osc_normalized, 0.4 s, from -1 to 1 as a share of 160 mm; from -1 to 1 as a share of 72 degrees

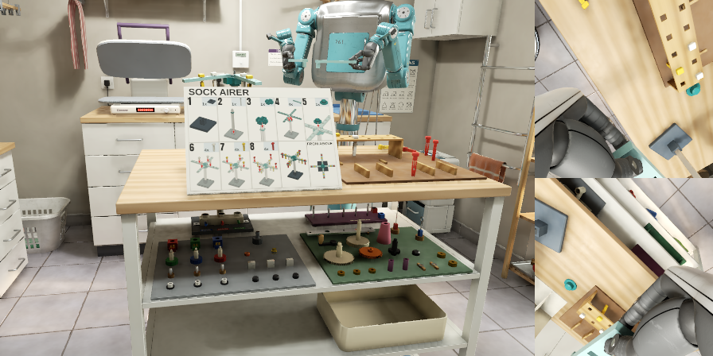R 499 -127 1227, 79 62 0, -3 2 -100, 0, tips 16 39 124, 17 52 125, 6 45 62. L 507 131 1226, 80 -59 -10, 8 -5 100, 0, tips 16 -40 123, 17 -53 124, 7 -45 63. Base. Camera 2149 568 1208, -87 -42 -27, -44 90 2

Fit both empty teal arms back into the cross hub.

[0.000, 0.000, 0.000, 0.000, 0.000, 0.000, 0.99, 0.000, 0.000, 0.000, 0.000, 0.000, 0.000, 0.000, 0.000, 0.000, 0.000, 0.000, 0.000, 0.000, 0.000, 0.000, 1.00, 0.000, 0.000, 0.000, 0.000, 0.000, 0.000, 0.000, 0.000, 0.000, 0.433, -0.650, 0.041]
